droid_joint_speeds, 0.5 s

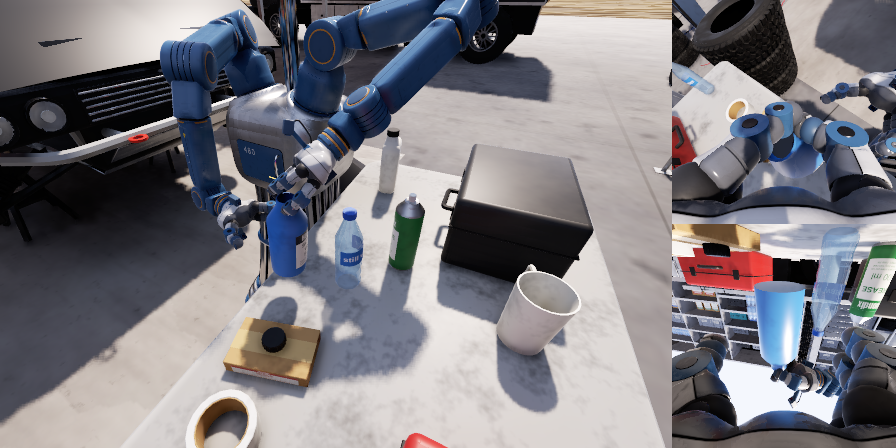R joints -28 98 -21 88 -51 -90 -85, 419 210 869, 18 98 0, -98 18 0, 106, tips 0 -65 116, 15 64 117, -15 63 117. L joints 95 51 65 127 -8 1 -11, 445 316 1010, 73 -42 -54, -62 -74 -27, 7, tips 0 18 113, 16 6 111, -19 -30 117. Torso joints 266. Camera 798 644 1302, -68 -41 -61, -51 86 0

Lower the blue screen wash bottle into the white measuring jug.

[0.03, -0.02, -0.03, 0.06, -0.03, -0.06, -0.03, 0.08, 0.000, 0.000, 0.000, 0.000, 0.000, 0.000, 0.000, 0.000, 0.000, 0.02, -0.18, -0.03, -0.19, 0.29, -0.41, 0.28, 1.00, -0.002, 0.001, 0.002, 0.000, 0.000, 0.000, 0.002, 0.000, -0.002, 0.000]
